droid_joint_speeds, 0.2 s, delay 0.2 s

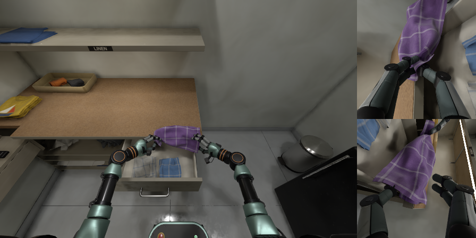R joints -2 5 85 82 -50 -90, 547 -100 805, 62 74 -26, 13 23 96, 65, tips 0 -42 146, 12 40 146, -12 41 147. L joints -3 5 93 67 -47 -51, 555 119 815, 68 -64 -36, -47 0 -88, 0, tips 0 3 145, 12 -2 148, -12 -2 146. Torso joints 705. Base. Head 0 48. Camera 131 0 1465, 67 0 -74, 0 -100 0

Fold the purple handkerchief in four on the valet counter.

[0.00, 0.00, -0.02, -0.04, -0.02, -0.12, 0.60, 0.000, 0.014, 0.000, 0.000, -0.014, 0.000, 0.000, -0.014, 0.000, 0.00, 0.00, 0.00, 0.00, 0.00, 0.00, 1.00, 0.000, 0.000, 0.000, 0.000, 0.000, 0.000, 0.000, 0.000, 0.000, 0.000, 0.000, 0.000, 0.00, 0.00, 0.00]
